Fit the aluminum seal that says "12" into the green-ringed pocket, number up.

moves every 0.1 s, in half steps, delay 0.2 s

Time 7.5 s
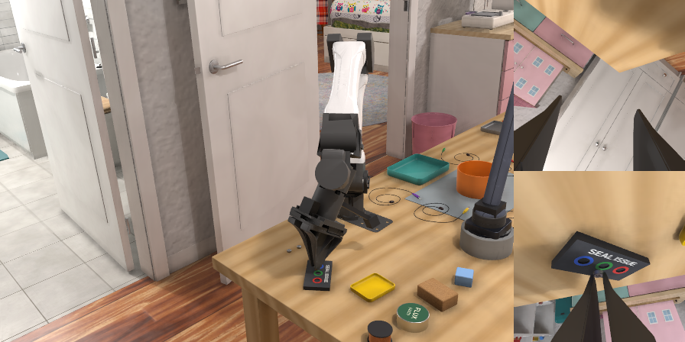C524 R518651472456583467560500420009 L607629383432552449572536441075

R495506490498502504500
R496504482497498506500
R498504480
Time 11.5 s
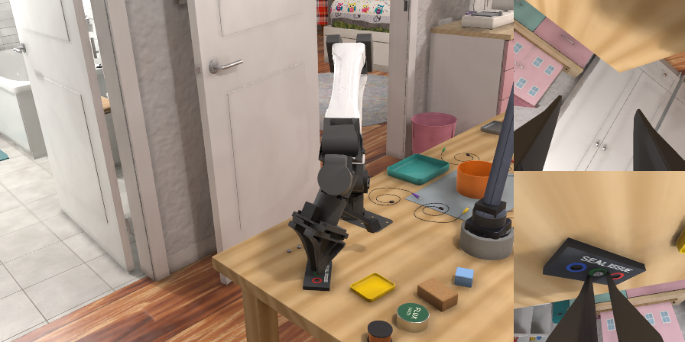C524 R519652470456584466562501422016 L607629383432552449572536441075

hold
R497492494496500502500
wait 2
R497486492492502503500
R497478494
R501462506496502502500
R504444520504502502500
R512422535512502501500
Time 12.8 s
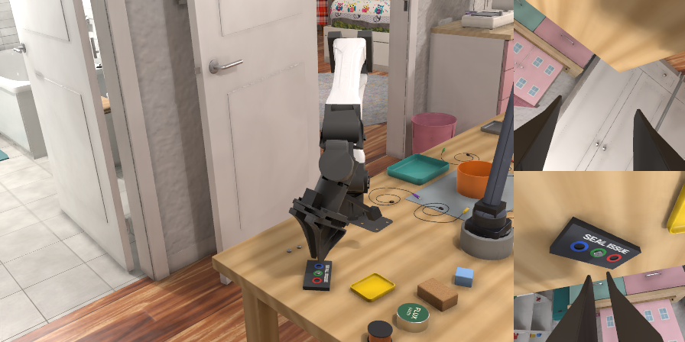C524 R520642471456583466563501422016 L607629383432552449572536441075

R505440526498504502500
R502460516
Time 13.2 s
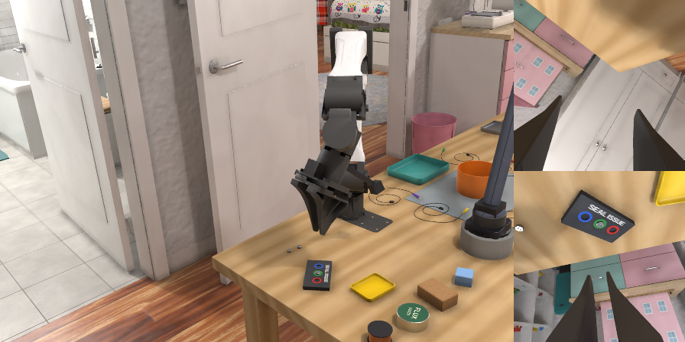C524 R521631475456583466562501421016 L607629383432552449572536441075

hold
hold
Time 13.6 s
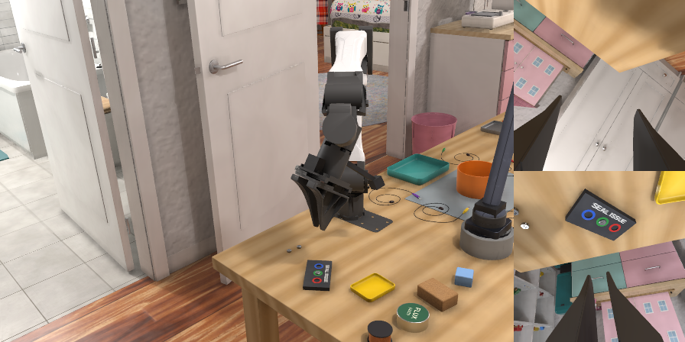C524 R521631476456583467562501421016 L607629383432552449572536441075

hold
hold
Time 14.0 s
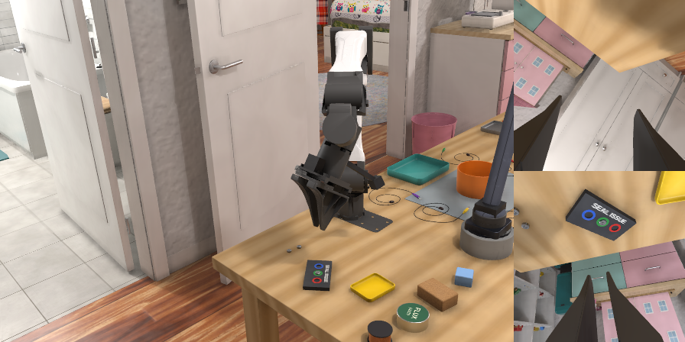C524 R521631476456583467562501421016 L607629383432552449572536441075

hold
hold
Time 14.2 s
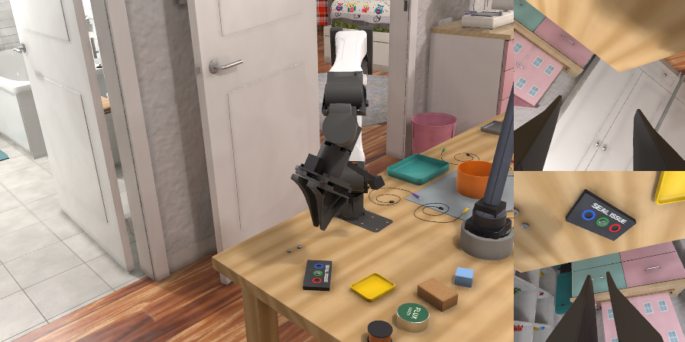C524 R521631476456583467562501421016 L607629383432552449572536441075

hold
R498482500
hold
hold
hold
R498482500
done
